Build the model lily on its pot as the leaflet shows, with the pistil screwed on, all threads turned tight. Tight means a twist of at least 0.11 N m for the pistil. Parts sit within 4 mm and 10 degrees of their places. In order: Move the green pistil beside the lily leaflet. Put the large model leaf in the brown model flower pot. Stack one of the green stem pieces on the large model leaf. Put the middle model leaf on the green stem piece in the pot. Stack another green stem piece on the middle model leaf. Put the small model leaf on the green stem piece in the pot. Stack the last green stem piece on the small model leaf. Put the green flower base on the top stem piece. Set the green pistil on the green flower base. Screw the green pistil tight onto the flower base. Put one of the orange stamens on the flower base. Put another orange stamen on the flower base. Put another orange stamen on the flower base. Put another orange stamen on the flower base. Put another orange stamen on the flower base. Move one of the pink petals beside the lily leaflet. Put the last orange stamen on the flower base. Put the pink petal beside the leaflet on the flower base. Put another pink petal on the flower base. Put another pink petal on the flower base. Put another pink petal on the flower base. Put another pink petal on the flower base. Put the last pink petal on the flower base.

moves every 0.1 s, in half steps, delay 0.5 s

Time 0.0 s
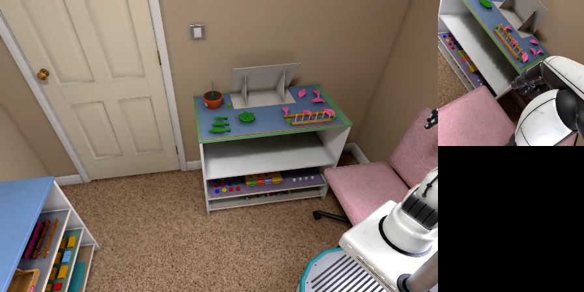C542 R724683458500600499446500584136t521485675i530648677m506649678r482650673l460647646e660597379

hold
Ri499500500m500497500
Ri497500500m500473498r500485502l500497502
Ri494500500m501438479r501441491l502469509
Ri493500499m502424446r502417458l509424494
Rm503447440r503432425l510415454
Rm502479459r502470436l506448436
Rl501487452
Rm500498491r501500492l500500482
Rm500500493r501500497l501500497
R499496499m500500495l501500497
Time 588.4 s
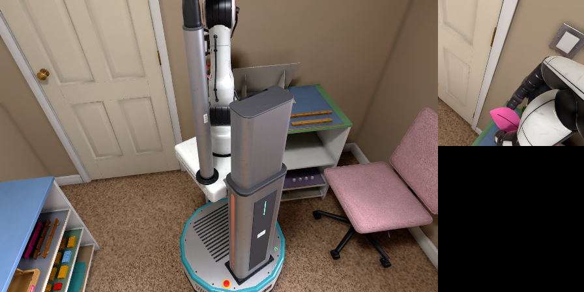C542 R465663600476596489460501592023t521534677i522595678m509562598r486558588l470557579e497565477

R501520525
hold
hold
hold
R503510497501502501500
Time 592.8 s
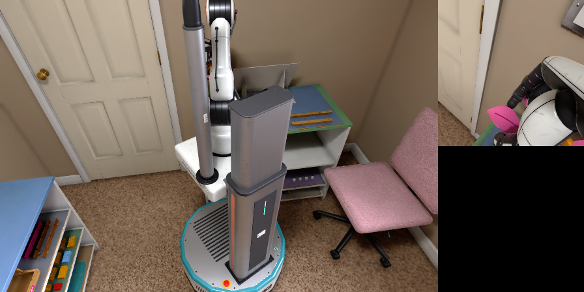C542 R463688623474595486458502591032t521529676i522603678m509562599r486559587l469557578e497576514

R502432491t500492500i500508499m500500501l500500502
R503418484r500499501l500500502
R505412480t500496500r500499501
R505412477l501499501
R506416476l501499501
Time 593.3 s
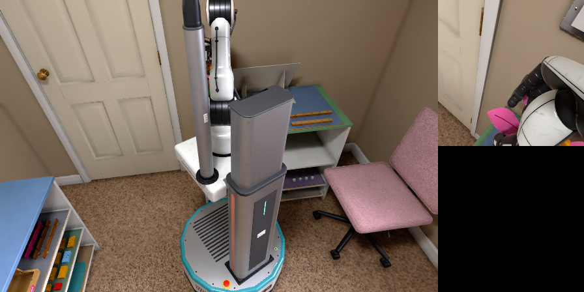C542 R463684623474595486458502591032t521529676i522604678m509561604r486558592l469557581e497575511

R505438477
R505464483l500499501
R502488489
Rl500500501
hold
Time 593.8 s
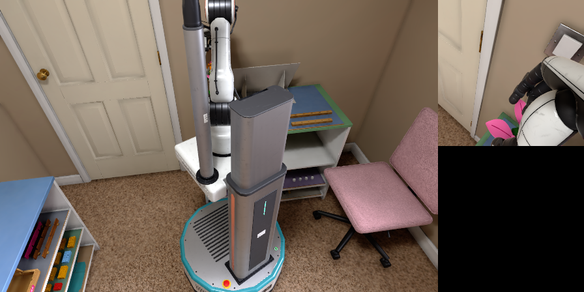C542 R464664620474595487459501591044t521521676i522611678m509561605r486557594l469557583e497570502

R501498499
hold
hold
R519484493
R543470488
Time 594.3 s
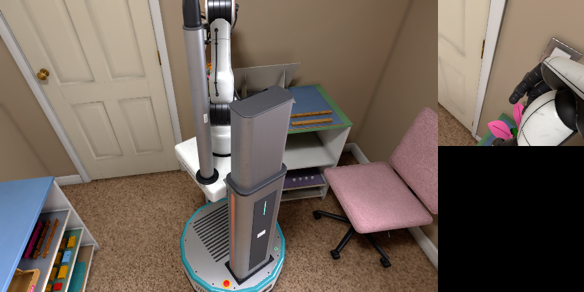C542 R464655616474595486458502591044t521521676i522612678m509561605r486557594l469555585e498569497

R573464482
R594472477
R605478473
R608486473
R604496475
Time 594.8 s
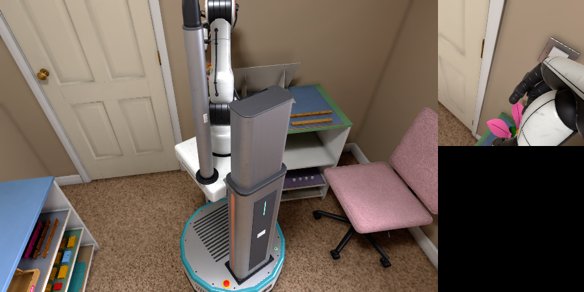C542 R469652616474595486458502591044t521521676i522612678m509561605r486557594l469555585e498568495

R592504478
R570512482
R542516489
R517512493
R503504497
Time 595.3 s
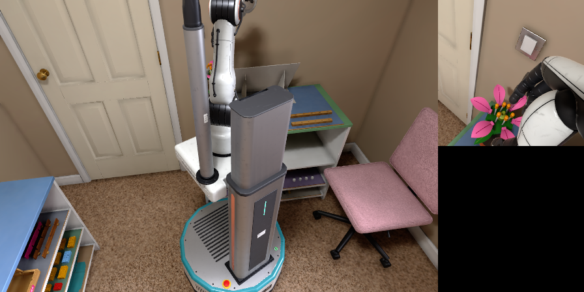C542 R496647610473595487459501591044t521521676i522612678m509561605r486557594l469555585e503567492

hold
hold
hold
hold
hold
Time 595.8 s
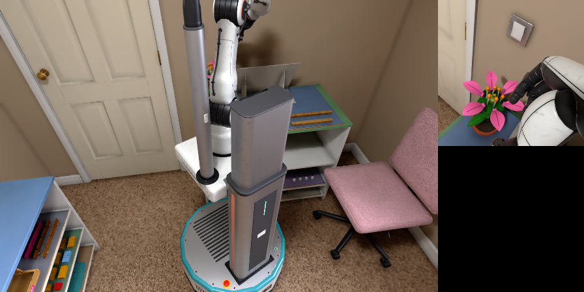C542 R506650607473595486458502591044t521521676i522612678m509561605r486557594l469555585e506568493

hold
hold
hold
hold
hold
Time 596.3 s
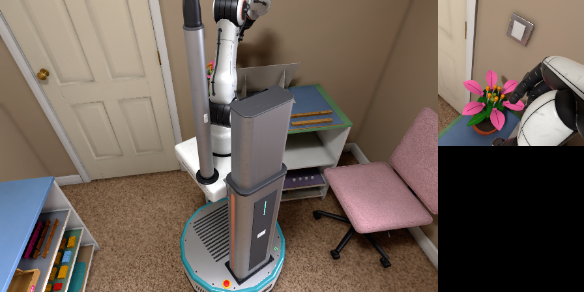C542 R506650607473595486458502591044t521521676i522612678m509561605r486557594l469555585e506568493

hold
hold
hold
hold
hold
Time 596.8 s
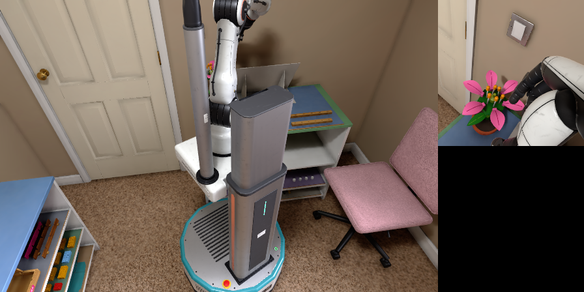C542 R506650607473595486458502591044t521521676i522612678m509561605r486557594l469555585e506568493

done
